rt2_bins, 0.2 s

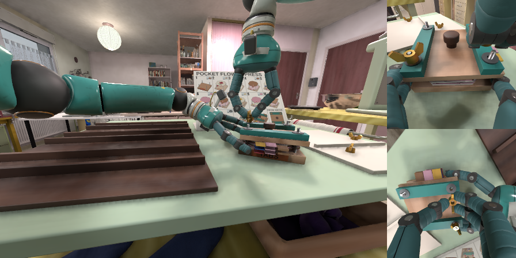R 496 -94 898, 0 0 -100, 39 92 0, 5, tips 0 -12 145, 12 10 146, -12 10 146. L 527 -104 823, -31 -85 -43, -93 37 -6, 117, tips 0 68 146, 12 -67 146, -12 -65 148. Base. Camera 184 9 925, 97 9 -23, 9 -100 0

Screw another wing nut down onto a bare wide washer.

0 127 128 128 128 128 128 255 128 128 128 128 128 128 128 128 128 128 128 128 128 128 128 48 128 128 128 128 128 128 128 128 128 128 128 128
